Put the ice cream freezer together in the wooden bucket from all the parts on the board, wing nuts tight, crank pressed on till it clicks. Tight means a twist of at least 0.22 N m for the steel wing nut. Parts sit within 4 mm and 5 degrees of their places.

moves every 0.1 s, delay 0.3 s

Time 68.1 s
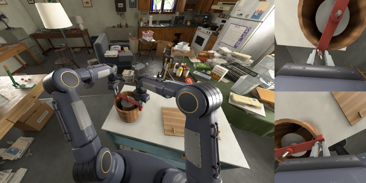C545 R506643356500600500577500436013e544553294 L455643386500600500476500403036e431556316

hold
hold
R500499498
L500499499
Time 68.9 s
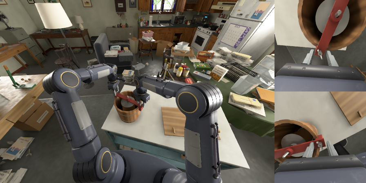C545 R506643356500600500576500435044e543553294 L454643386500600500476500403044e431556316

R521472493500488500500 L496472489501490500500
R532478490500484500500 L492476482500486500500
R539487490500482500500 L488483476499484500500
R542496489500481500500 L485488473499483500500
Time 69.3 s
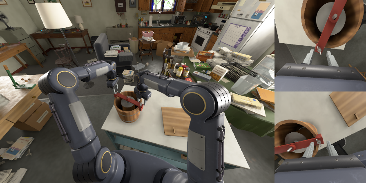C545 R509634355500600501580500440044e545550291 L454635385500600501480501402044e431554313

R542503489500482500500 L485492471500483500500
R541507488500482500500 L485494470500483500500
R542510488500481499500 L485496470500483500500
R542512489500481499500 L485497470500483500500
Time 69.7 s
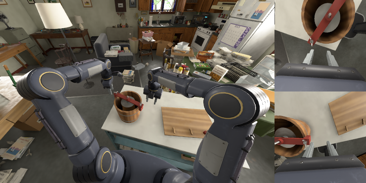C545 R526630351500600501593500464044e558545285 L448628375500600500505500400044e429547303

R540514489500482500500 L484498470500483500500
R539516489499482500500 L485498470499484500500
R539516489500482499500 L485498470499484500500
R540517489500481500500 L484499470500483500500
